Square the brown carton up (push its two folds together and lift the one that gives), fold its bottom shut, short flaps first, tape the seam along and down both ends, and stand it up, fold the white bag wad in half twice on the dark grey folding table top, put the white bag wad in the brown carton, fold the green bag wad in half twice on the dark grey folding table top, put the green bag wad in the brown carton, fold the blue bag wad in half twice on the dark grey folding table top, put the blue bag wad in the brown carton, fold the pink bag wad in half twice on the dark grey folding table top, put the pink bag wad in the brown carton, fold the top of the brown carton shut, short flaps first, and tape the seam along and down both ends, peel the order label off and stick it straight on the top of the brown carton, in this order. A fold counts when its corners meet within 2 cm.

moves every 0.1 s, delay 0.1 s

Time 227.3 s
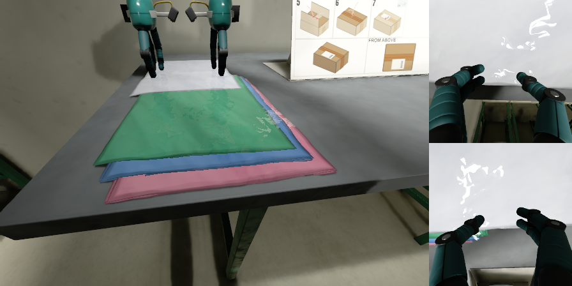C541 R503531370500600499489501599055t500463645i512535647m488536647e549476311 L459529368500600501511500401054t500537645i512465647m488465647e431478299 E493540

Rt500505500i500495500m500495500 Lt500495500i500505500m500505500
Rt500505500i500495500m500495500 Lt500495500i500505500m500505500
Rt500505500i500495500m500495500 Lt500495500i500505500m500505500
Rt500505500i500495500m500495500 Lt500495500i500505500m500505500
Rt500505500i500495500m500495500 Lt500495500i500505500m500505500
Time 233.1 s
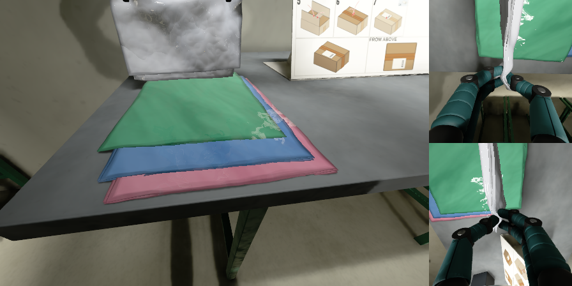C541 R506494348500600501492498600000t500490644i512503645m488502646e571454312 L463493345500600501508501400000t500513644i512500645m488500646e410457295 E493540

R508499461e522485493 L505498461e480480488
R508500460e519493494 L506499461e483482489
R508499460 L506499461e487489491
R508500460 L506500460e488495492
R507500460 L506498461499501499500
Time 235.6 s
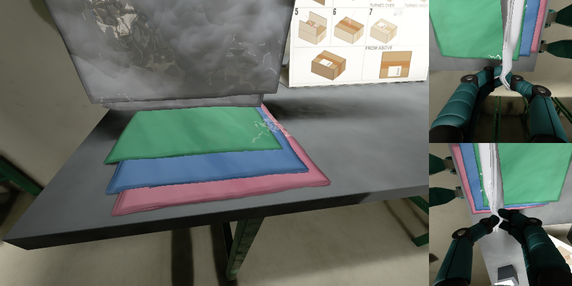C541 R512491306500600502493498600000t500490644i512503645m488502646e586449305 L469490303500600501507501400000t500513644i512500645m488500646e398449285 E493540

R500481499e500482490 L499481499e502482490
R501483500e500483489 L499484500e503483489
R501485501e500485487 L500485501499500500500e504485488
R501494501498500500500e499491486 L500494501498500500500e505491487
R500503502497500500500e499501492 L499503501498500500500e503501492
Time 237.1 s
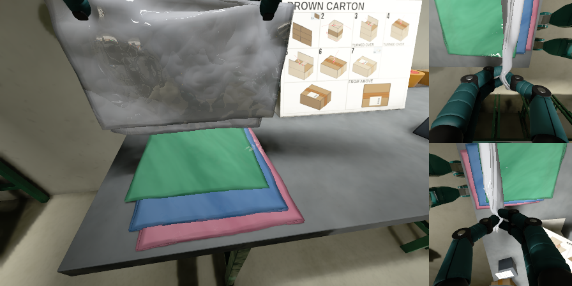C541 R512499304500600500493500600000t500490644i512503645m488502646e586458295 L469498301500600500507500400000t500513644i512500645m488500646e402459276 E493540

B497481500
B496478500
B496475501
B495472501
B495469500
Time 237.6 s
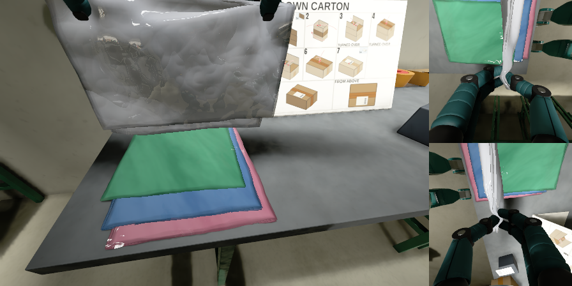C541 R512499304500600500493500600000t500490644i512503645m488502646e586458295 L469498301500600500507500400000t500513644i512500645m488500646e401459276 E493540

B495466500
B494465500
B494464500
B494463501
B494462501
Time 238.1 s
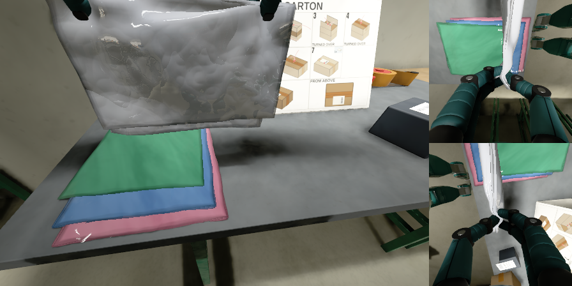C541 R512500304499600500493500600000t500490644i512503645m488502646e585458295 L469498301500600500507500400000t500513644i512500645m488500646e401459276 E493540

B493461500
B493461500
B494463501
B495464501
B495465500
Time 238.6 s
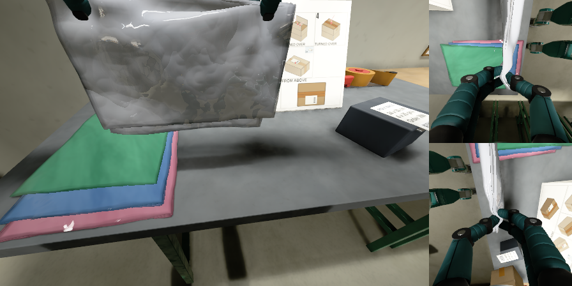C541 R512499304499600500493499600000t500490644i512503645m488502646e585458295 L469498301500600500507500400000t500513644i512500645m488500646e401459276 E493540

B494467500
B495470500
B495473500
B496475500
B496478501
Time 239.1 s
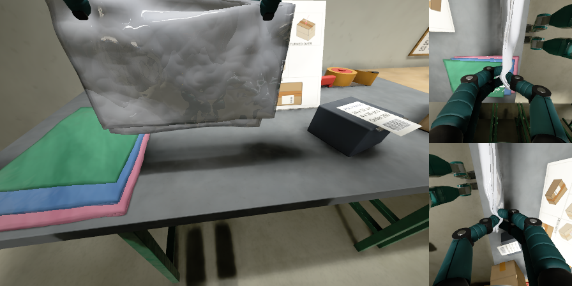C541 R512499304499600501493499600000t500490644i512503645m488502646e585458295 L469498301500600500507500400000t500513644i512500645m488500646e401459276 E493540

B497482501
B498486500
B499490500
B499493500
hold
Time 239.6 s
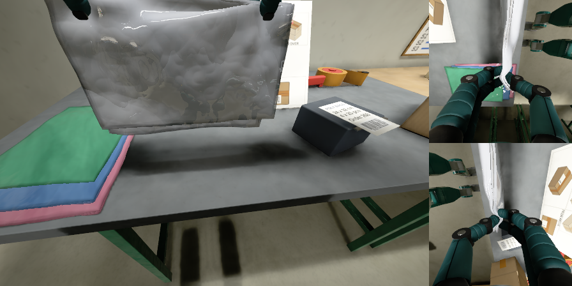C541 R512499304499600500493499600000t500490644i512503645m488502646e586458295 L469498301500600500507500400000t500513644i512500645m488500646e401459276 E493540

hold
hold
hold
hold
hold
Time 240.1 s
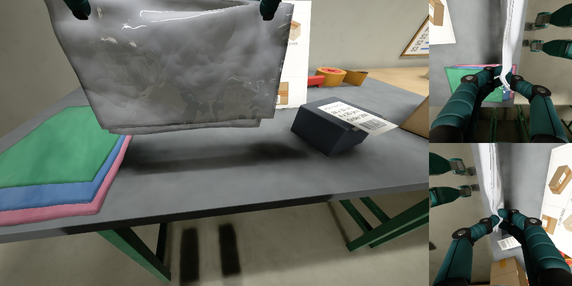C541 R512499304500600500493500600000t500490644i512503645m488502646e586458295 L469498301500600500507500400000t500513644i512500645m488500646e401459276 E493540

R501513489e505497498 L501513489e495497496
R502526477e508500497 L502526477e491500494
R503531472e507508498 L503530472e491508495
R503532474 L503530473
R503531479499500500500 L502530479
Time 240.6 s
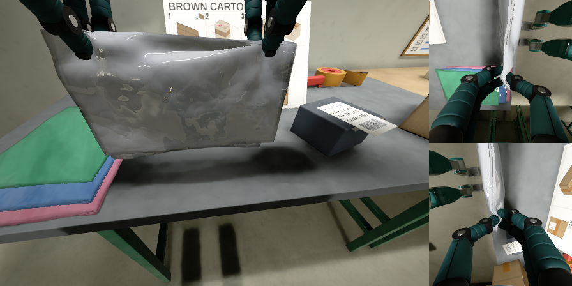C541 R513508296500600501493499600000t500490644i512503645m488502646e588459294 L470507293500600500507500400000t500513644i512500645m488500646e398460275 E493540

R502530486498500500500 L501529485499500500500
R500527496497500499500 L500527496498500500500
R499524506497500499500 L499524506497500500500
R499522514497500500500 L497522513496500500500
R499522517496500500500 L497522517496500500500
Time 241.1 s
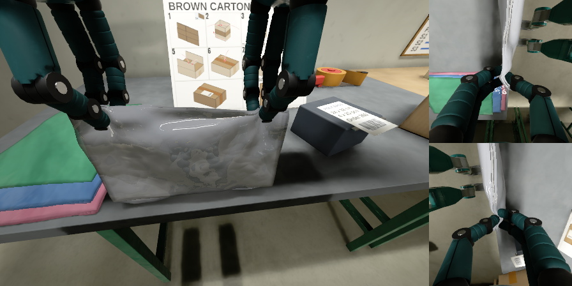C541 R513523291501600497493503600000t500490644i512503645m488502646e588468294 L470522288500600498507498400000t500513644i512500645m488500646e397469274 E493540

R498521521497500500500 L497522520497500499500
R497521523497500500500 L497521523497501499500
R497520525497500500500 L496520524497501500500
R498519526497500500500 L496519525498500500500
R498518526498500500500 L496518526498500500500
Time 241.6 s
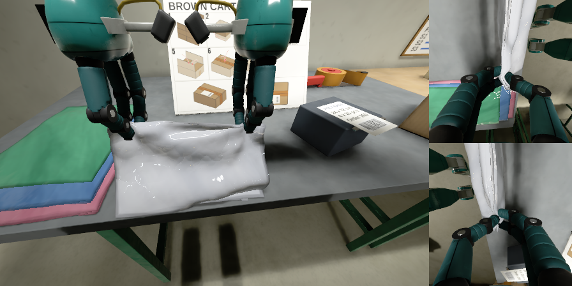C541 R512535302501600491493509599000t500490644i512503645m488502646e586475294 L469533299500600490507490401000t500513644i512500645m488500646e400475275 E493540

R497517526498500500500 L496518526497500500500
R497517526497500500500 L495518525497500500500
R498517526497500499500 L496517525498500500500
R498515524498500499500 L496514523498500500500
R498512521499500500500 L496512521498500500500
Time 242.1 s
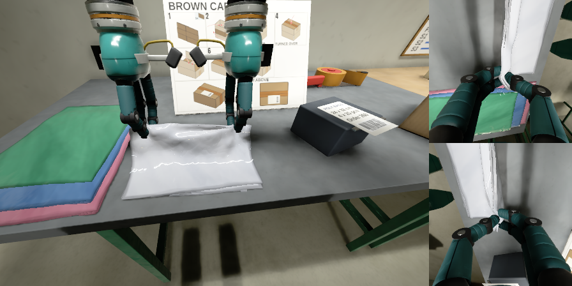C541 R510544314501599485493515599000t500490644i512503645m488502646e579480296 L467542311501599485507485401000t500513644i512500645m488500646e407480278 E493540

R499511520499500500500 L496511519499500500500
R499511519499500500500 L497511518499500500500
R499510518499500500500 L497511518499500500500
R499509517499500500500 L497509516499500500500
R500506511 L497505510
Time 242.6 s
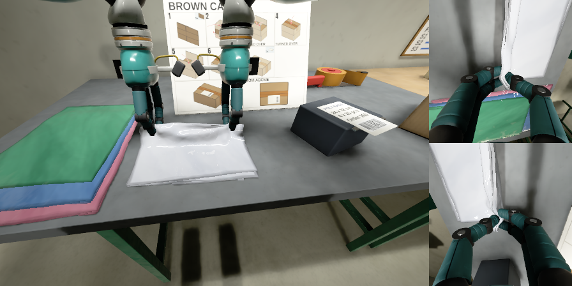C541 R509551326501598481493519598000t500490644i512503645m488502646e572483296 L466549323501598481507481402000t500513644i512500645m488500646e415483280 E493540

hold
hold
hold
R501500501
Rt500517491i500487493m500487493 Lt500482491i500511493m500514491
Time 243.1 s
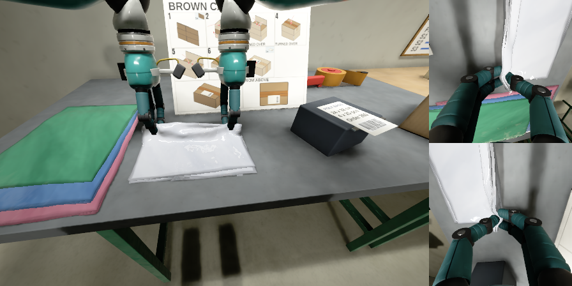C541 R509552329501598481493519598000t500490644i512503645m488502646e569484297 L466551326501598481507481402000t500513644i512500645m488500646e417484281 E493540

R501499501t500504497i500501498m500502498 Lt500494498i500496499m500498498
Rt500491501i500515501m500515501 L500499501t500506501i500483501m500483500
Rt500488502i500518501m500518501 Lt500510502i500481502m500480501
Rt500487503i500517502m500517502 L500499500t500512503i500482502m500481501
Rt500493502i500508501m500509501 Lt500506501i500491501m500490501
Rt500498500i500502500m500503500 Li500497500m500497500
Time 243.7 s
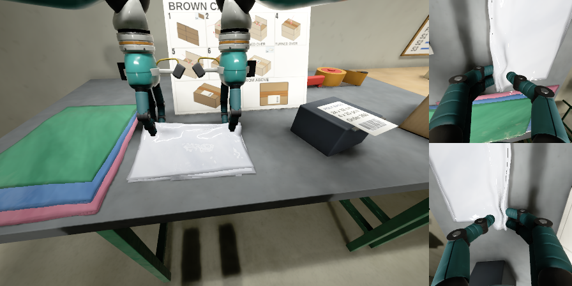C541 R509552329501598481493519598022t500480645i512519646m488519647e569484297 L466551326501598481507481402022t500521645i512482646m488482646e417483281 E493540

hold
Rm500499500 Li500501500
hold
R500499500
L500499500
R500499500
R500499500t500498500i500502500m500502500 L500499500t500502500i500498500m500498500
